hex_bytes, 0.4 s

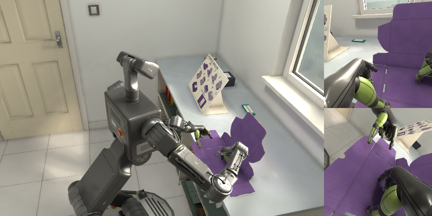R 359 1128 1115, 5 100 2, -18 -1 98, 46, tips 16 4 124, 15 87 125, 6 44 74, -10 40 66, -22 39 60. L 267 1097 1260, 50 79 -34, -72 16 -68, 58, tips 14 4 125, 14 -95 126, 6 -44 74, -10 -40 66, -21 -39 60. Base. Camera 1905, 1 56 83, 100 -1 0

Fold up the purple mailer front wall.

7FE7F780780080080080D8008008007FA8177F38008008008008008008008008008F09B174C918689B4C8B58017648038038A18087FF80A7E58017FE7F07FE8007F1800800800
